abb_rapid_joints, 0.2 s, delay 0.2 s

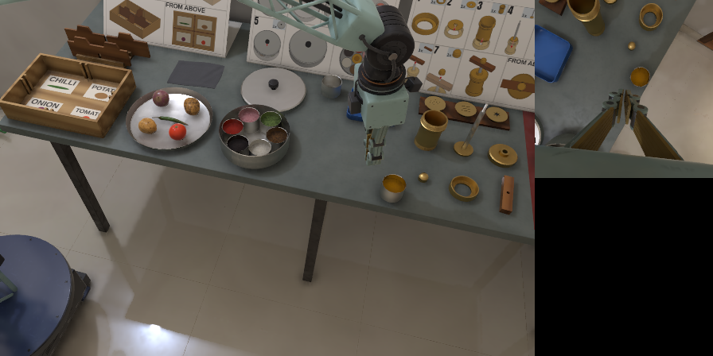R joints -20 76 43 0 53 0, 1078 381 108, 12 5 -99, 34 -94 -1, 4. Torso joints 262. Base. Camera 997 -366 955, -14 59 -80, 97 24 1
MoveAbsJ [-19.9,76.4,43.4,0.4,52.8,-0.3], vmax, fine, tool0;
g_MoveTo 4.3;
Set_torso [261.9];
Set_base [0.0,0.0,0.0];

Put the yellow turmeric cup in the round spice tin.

MoveAbsJ [-18.0,83.8,26.9,-0.2,58.8,0.0], vmax, fine, tool0;
g_MoveTo 7.1;
